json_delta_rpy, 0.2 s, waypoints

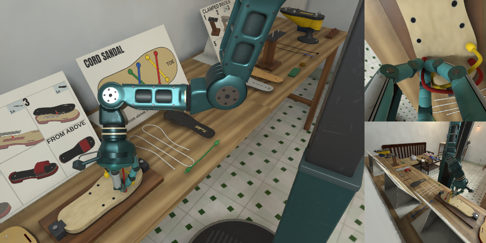R 328 231 71, 0 0 -100, 52 -85 0, 1, tips 0 -11 154, 6 4 153, -8 5 154. Base. Camera -73 564 669, 42 -67 -62, -85 -52 -1

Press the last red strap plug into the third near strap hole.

{"arm": {"position": {"x": -0.4, "y": 0.1, "z": 1.3}, "grip": 0.12, "thumb": {"thumb_x": 0.0, "thumb_y": -7.1, "thumb_z": -1.6}, "index": {"index_x": 9.6, "index_y": 5.5, "index_z": -0.6}, "middle": {"middle_x": -7.7, "middle_y": 4.6, "middle_z": -1.6}}, "base": {"forward": -0.2, "left": 0.0, "turn_left": 0.0}}
